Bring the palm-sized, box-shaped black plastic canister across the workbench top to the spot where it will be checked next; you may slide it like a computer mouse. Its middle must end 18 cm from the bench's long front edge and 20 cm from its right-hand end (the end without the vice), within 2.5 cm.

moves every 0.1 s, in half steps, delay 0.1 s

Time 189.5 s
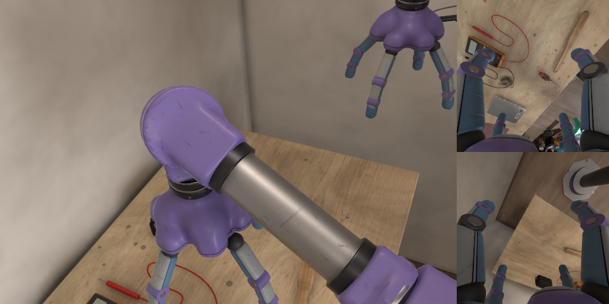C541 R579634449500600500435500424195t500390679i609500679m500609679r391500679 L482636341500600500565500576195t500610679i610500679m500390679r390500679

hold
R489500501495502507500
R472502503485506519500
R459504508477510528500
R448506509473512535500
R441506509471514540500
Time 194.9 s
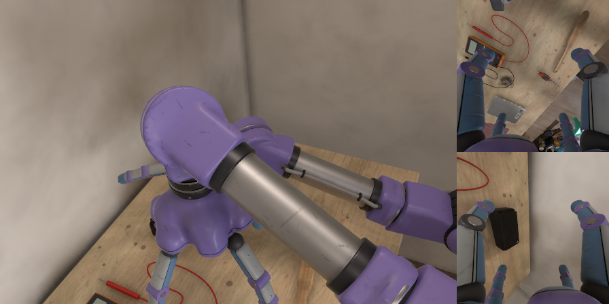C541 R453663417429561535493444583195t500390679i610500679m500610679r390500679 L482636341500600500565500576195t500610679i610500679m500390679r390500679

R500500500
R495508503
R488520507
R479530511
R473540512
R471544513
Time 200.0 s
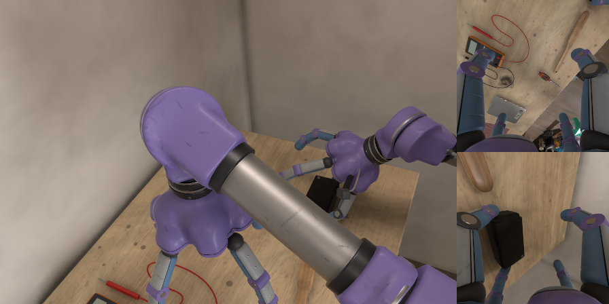C541 R532678425437571532487450586168t500400679i588500680m500587680r404503678 L482636341500600500565500576195t500610679i610500679m500390679r390500679

hold
Rt500504501i500500499m500501500r505496501
Ri499500500m500499500
Rt500503501m500499500r504497501
Rt500501500i501500500m500499500r501499500
Rt500499500i502500500m500502500r499500500
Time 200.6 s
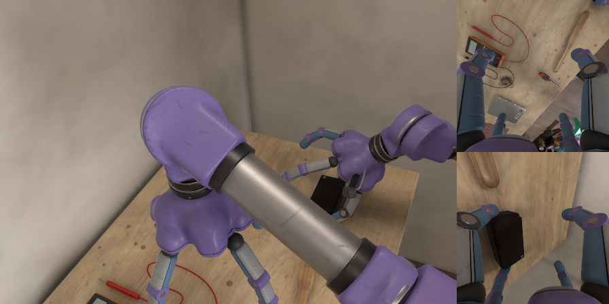C541 R534679425437572531487451586171t500399678i589500679m500589679r404503678 L482636341500600500565500576195t500610679i610500679m500390679r390500679

Rt500497500i504500500m500504500r497500500
Rt500495500i506500500m500506500r495500500
Rt500493500i512500500m500512500r491498501
Rt500499500m500511500r495498501
Ri507500500r499498501
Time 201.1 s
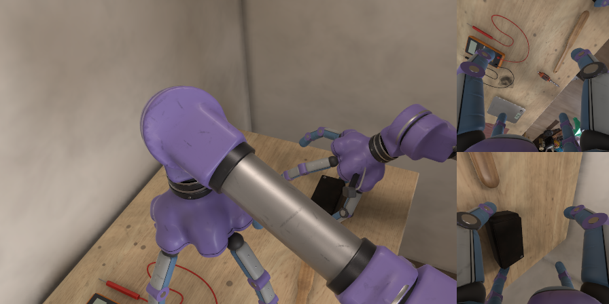C541 R534678425438572531487451586184t500393678i597500679m500596679r397502678 L482636341500600500565500576195t500610679i610500679m500390679r390500679

Rt500504501
Ri501500500
R500498500t500496501i505500500m500505500r496500500
R500490500t500495500i506500500m500506500r495500500
R500478500
R500464500498500496500
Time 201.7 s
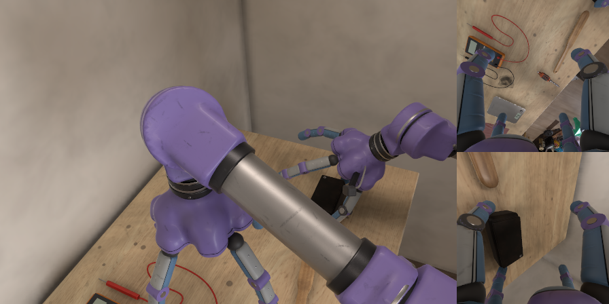C541 R534677425438572531487451586195t500391679i609500679m500609679r391500679 L482636341500600500565500576195t500610679i610500679m500390679r390500679

R498452501497500495500
R497438504496500493500
R498430505495500491500
R503428505496500488500
R510430506496500488500
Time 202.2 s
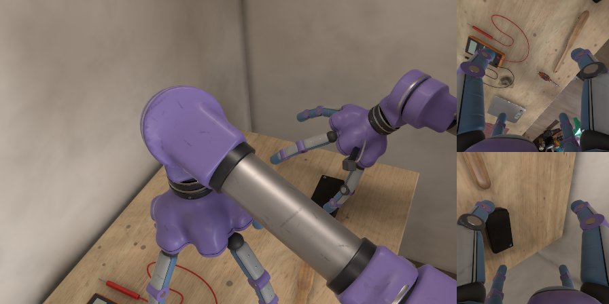C541 R534662426442576529484455588195t500390679i610500679m500610679r390500679 L482636341500600500565500576195t500610679i610500679m500390679r390500679

R524434507494500489500
R535442511494500489500
R535456511495500491500
R530470509496500493500
R519486506497500495500
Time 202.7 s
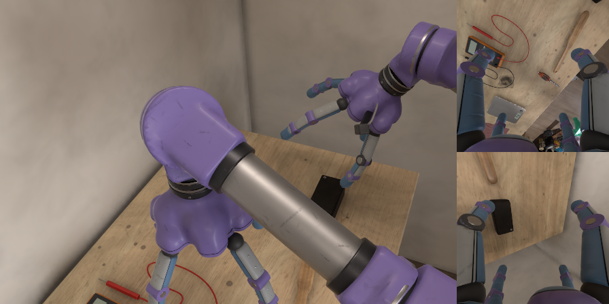C541 R541647428448582526480460589195t500390679i610500679m500610679r390500679 L482636341500600500565500576195t500610679i610500679m500390679r390500679

hold
R500500500
hold
hold
hold
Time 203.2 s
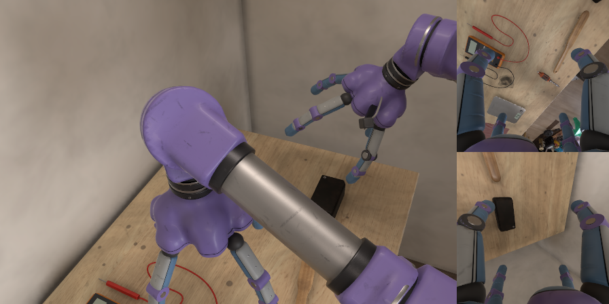C541 R543646428450583525479461590195t500390679i610500679m500610679r390500679 L482636341500600500565500576195t500610679i610500679m500390679r390500679

hold
hold
hold
hold
hold
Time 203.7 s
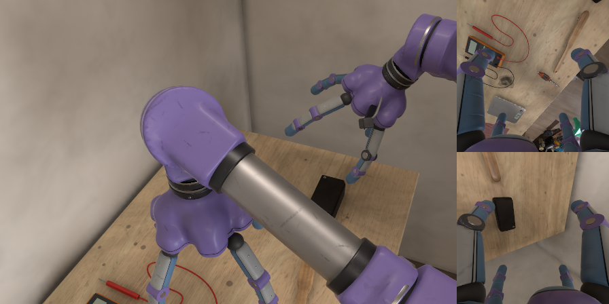C541 R543646428450583525479461590195t500390679i610500679m500610679r390500679 L482636341500600500565500576195t500610679i610500679m500390679r390500679

done
